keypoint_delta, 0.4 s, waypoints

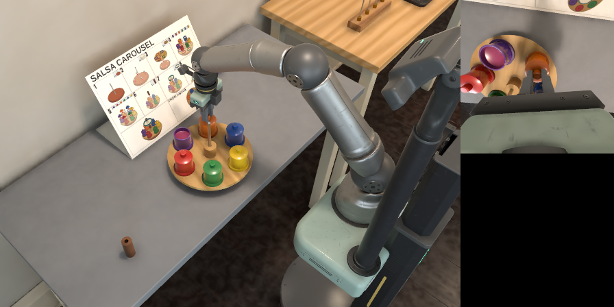R -68 1082 1028, 0 100 0, 52 0 86, 16. Base. Camera 1203, 0 78 63, 100 0 0

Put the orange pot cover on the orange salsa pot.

R500501500492500486508500514 B500500500
